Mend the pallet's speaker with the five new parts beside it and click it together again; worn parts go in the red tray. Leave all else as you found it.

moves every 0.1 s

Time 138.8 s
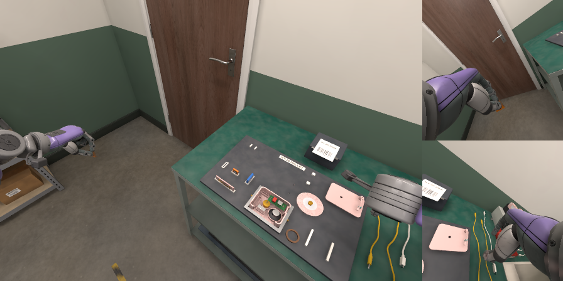C545 R614618307523597504586478545027t515518625i515575625m506544574r490540566e624551237 L395617358510596527467529410000t521465625i521452621m506456574r490460566e386566251 E505545

R428501506498469504500e496509508 L491500505
R429501506498469505500e495510511
R431500507498469505500
R431501506498469504500
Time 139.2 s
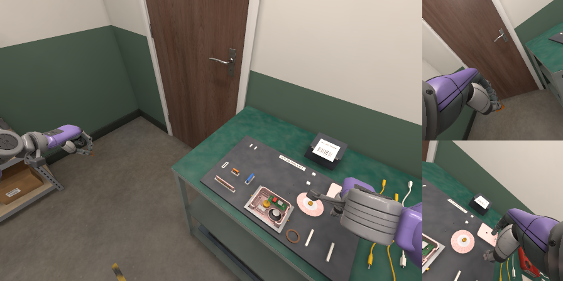C545 R585618310515599509560484579027t515518625i515575625m506544574r490540566e622556241 L394617358510596528467529410000t521465625i521452621m506456574r490460566e387567252 E505545

R430500506498469504500
R431500506498470504500e487518520
R436500506498472504500e487515521 L500500500
R443500506498475504500e487513520
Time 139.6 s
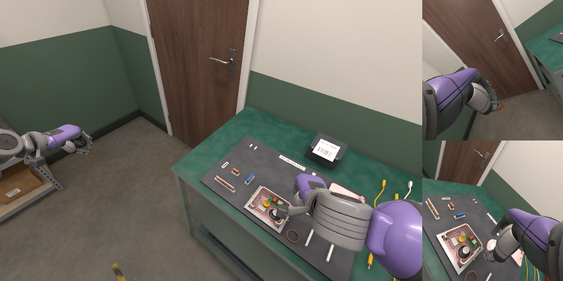C545 R557618312506599510523488597027t515518625i515575625m506544574r490540566e617564249 L394617358510596528468529410000t521465625i521452621m506456574r490460566e387567252 E505545

R456500504499481503500e489510516
R468500503499486503500e491508512
R483500501499492502500e496504506
R494500501500497501500e499501502
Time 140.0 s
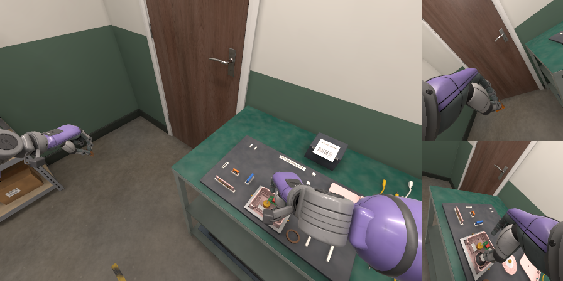C545 R545618313501600510507490599027t515518625i515575625m506544574r490540566e613567254 L394616358510596528467529410000t521465625i521452621m506456574r490460566e387567251 E505545

hold
hold
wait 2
B500499497
B499496489
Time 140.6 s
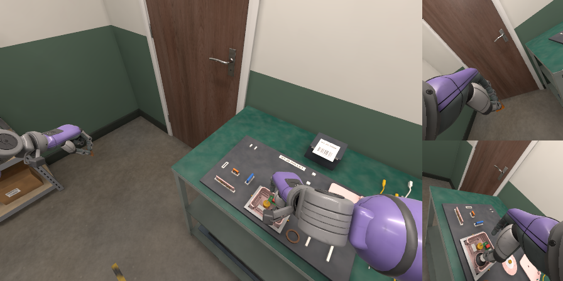C545 R545618313501599510507490599027t515518625i515575625m506544574r490540566e613567254 L394616358510596528468529410000t521465625i521452621m506456574r490460566e387567251 E505545

B497493477
B495489464
B493485452
B492482442
